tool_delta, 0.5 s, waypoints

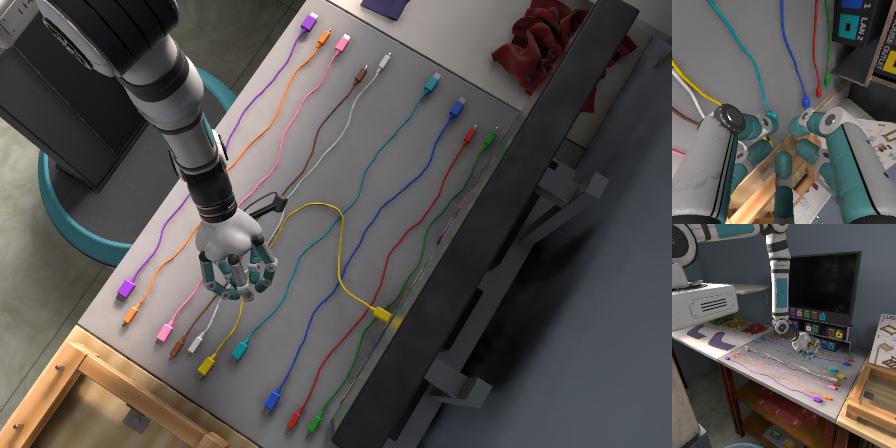R -141 1168 158, 22 70 -68, -40 -57 -72, 27, tips 0 -23 145, 20 -6 144, 12 16 144, -13 17 144, -20 -6 144. Base. Camera 1274, 1 98 22, 100 -1 0

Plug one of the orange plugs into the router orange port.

R384553473481457548510t500496502i505498503m504505503r497505503l495498503
